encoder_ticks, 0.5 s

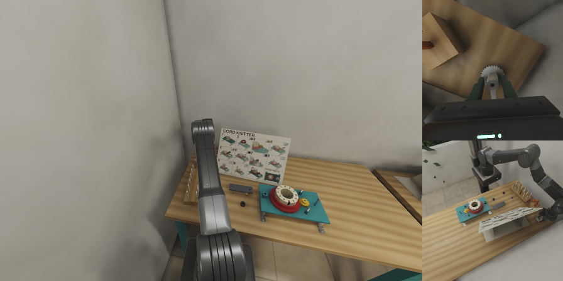R joints -14 77 28 0 75 -98, 799 119 858, 0 0 -100, 93 37 0, 38. Torso joints 502. Base. Camera -79 10 1562, 82 8 -57, 10 -100 0
1887,2927,2365,2046,2896,936,38,502,0,0,2048

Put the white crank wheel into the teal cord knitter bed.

1886,2915,2367,2046,2906,937,0,503,0,0,2048
